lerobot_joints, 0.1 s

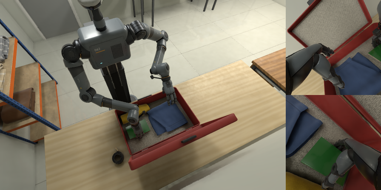R joints 28 11 -56 73 19 -73 58, 500 2 52, -42 1 -91, 91 -1 -42, 96, tips 16 -23 117, 30 116 118, 6 117 119, -19 117 115. L joints -21 55 -16 136 10 -53 45, 452 270 263, 17 -1 -98, -98 7 -17, 96, tips 17 13 122, 29 -105 124, 6 -107 124, -18 -107 121. Torso joints 849. Base. Camera 883 -83 1172, -50 19 -85, 41 91 -4
{"right_j1.pos": 28.3, "right_j2.pos": 11.2, "right_j3.pos": -55.6, "right_j4.pos": 72.7, "right_j5.pos": 19.5, "right_j6.pos": -72.7, "right_j7.pos": 57.7, "right_grip.pos": 100, "right_thumb_x.pos": 16.3, "right_thumb_y.pos": -22.8, "right_thumb_z.pos": 116.9, "right_index_x.pos": 30.2, "right_index_y.pos": 116.2, "right_index_z.pos": 117.8, "right_middle_x.pos": 5.6, "right_middle_y.pos": 116.9, "right_middle_z.pos": 118.8, "right_ring_x.pos": -19.0, "right_ring_y.pos": 117.3, "right_ring_z.pos": 115.1, "left_j1.pos": -21.0, "left_j2.pos": 54.9, "left_j3.pos": -16.1, "left_j4.pos": 136.4, "left_j5.pos": 9.8, "left_j6.pos": -53.0, "left_j7.pos": 44.8, "left_grip.pos": 100, "left_thumb_x.pos": 17.3, "left_thumb_y.pos": 12.5, "left_thumb_z.pos": 122.0, "left_index_x.pos": 28.9, "left_index_y.pos": -104.6, "left_index_z.pos": 124.0, "left_middle_x.pos": 5.6, "left_middle_y.pos": -106.8, "left_middle_z.pos": 124.3, "left_ring_x.pos": -18.0, "left_ring_y.pos": -107.2, "left_ring_z.pos": 121.0, "t1.pos": 849.2, "forward.pos": 0.0, "left.pos": 0.0, "turn_left.pos": 0.0}

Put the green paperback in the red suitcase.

{"right_j1.pos": 29.4, "right_j2.pos": 10.5, "right_j3.pos": -54.3, "right_j4.pos": 71.8, "right_j5.pos": 22.9, "right_j6.pos": -75.1, "right_j7.pos": 55.7, "right_grip.pos": 100, "right_thumb_x.pos": 16.5, "right_thumb_y.pos": -21.9, "right_thumb_z.pos": 116.6, "right_index_x.pos": 30.1, "right_index_y.pos": 116.1, "right_index_z.pos": 117.8, "right_middle_x.pos": 5.6, "right_middle_y.pos": 116.2, "right_middle_z.pos": 118.5, "right_ring_x.pos": -19.1, "right_ring_y.pos": 116.5, "right_ring_z.pos": 115.1, "left_j1.pos": -21.2, "left_j2.pos": 54.9, "left_j3.pos": -16.1, "left_j4.pos": 136.5, "left_j5.pos": 9.7, "left_j6.pos": -53.0, "left_j7.pos": 44.8, "left_grip.pos": 100, "left_thumb_x.pos": 17.4, "left_thumb_y.pos": 12.7, "left_thumb_z.pos": 122.2, "left_index_x.pos": 29.0, "left_index_y.pos": -106.3, "left_index_z.pos": 123.8, "left_middle_x.pos": 5.6, "left_middle_y.pos": -106.3, "left_middle_z.pos": 124.3, "left_ring_x.pos": -17.9, "left_ring_y.pos": -106.4, "left_ring_z.pos": 121.1, "t1.pos": 849.2, "forward.pos": 0.0, "left.pos": 0.0, "turn_left.pos": 0.0}
